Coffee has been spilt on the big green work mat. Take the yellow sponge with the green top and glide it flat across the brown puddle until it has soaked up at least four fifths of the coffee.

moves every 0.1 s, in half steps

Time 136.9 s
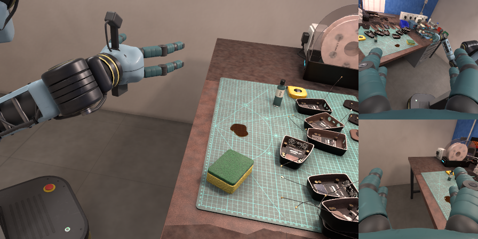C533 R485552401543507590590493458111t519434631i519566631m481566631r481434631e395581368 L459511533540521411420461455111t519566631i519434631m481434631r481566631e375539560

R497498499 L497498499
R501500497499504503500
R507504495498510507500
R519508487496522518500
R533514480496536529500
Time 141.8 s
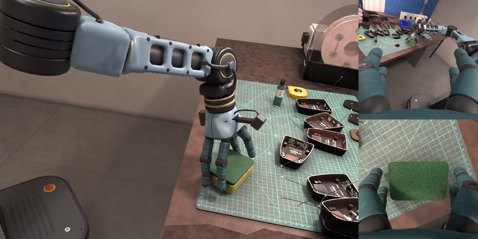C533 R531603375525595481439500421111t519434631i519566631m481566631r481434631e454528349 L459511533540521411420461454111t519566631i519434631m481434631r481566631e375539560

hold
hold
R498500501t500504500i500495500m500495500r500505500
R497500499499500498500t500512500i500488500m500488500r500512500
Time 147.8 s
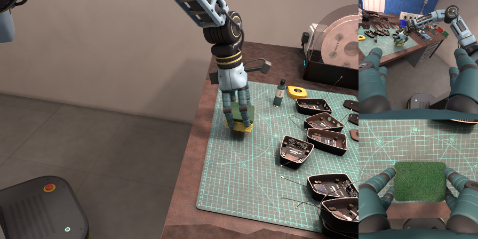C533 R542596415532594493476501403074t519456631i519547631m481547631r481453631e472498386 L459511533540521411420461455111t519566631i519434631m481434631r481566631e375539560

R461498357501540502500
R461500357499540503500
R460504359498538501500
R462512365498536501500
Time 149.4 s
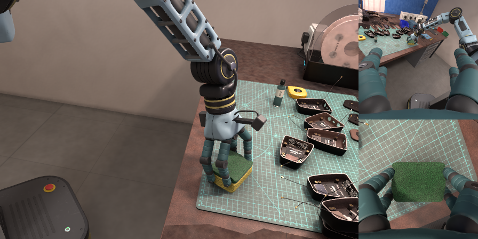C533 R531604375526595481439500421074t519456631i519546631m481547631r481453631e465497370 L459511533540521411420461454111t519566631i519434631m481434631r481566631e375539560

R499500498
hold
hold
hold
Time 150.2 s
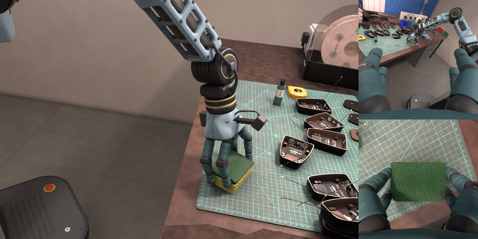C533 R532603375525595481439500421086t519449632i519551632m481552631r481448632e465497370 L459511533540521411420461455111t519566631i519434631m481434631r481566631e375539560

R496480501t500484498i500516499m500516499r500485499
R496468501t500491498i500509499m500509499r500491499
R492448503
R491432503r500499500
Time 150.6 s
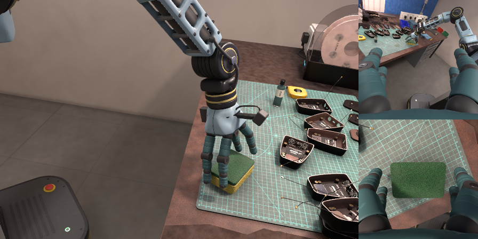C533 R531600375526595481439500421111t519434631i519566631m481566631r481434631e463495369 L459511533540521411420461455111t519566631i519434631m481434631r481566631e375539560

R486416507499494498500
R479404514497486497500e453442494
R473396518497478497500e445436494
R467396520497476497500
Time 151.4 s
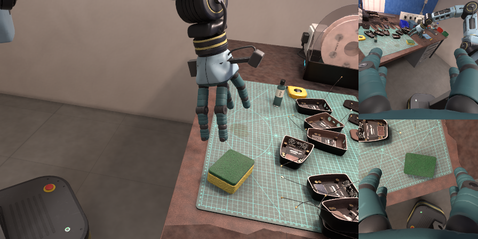C533 R526575379531594483453500412111t519433631i519566631m481566631r481433631e449480366 L459511533540521411420461455111t519566631i519434631m481434631r481566631e375539560

hold
hold
hold
R496498499
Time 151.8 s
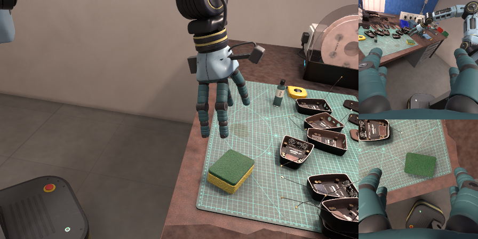C533 R526574379531594483453500412111t519433631i519566631m481566631r481433631e449479366 L459511533540521411420461455111t519566631i519434631m481434631r481566631e375539560

hold
hold
hold
hold
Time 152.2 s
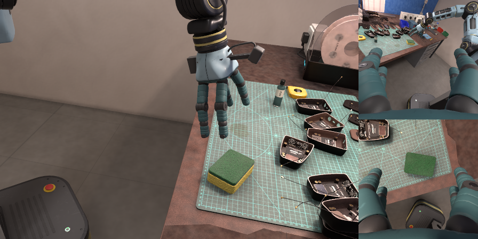C533 R525574379531594483453500412111t519433631i519566631m481566631r481433631e448479366 L459511533540521411420461454111t519566631i519434631m481434631r481566631e375539560

hold
hold
hold
hold
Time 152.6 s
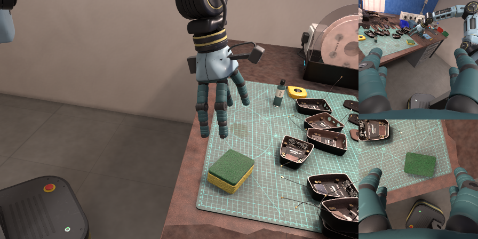C533 R525574379531594483453500412111t519433631i519566631m481566631r481433631e448479366 L459511533540521411420461454111t519566631i519434631m481434631r481566631e375539560

hold
hold
hold
hold
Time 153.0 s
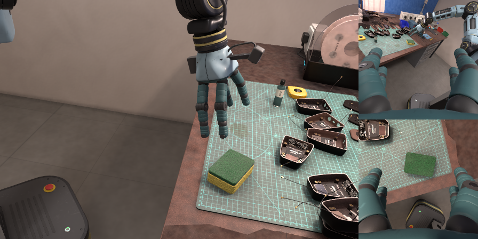C533 R525574379531594483453500412111t519433631i519566631m481566631r481433631e448479366 L459511533540521411420461454111t519566631i519434631m481434631r481566631e375539560

done
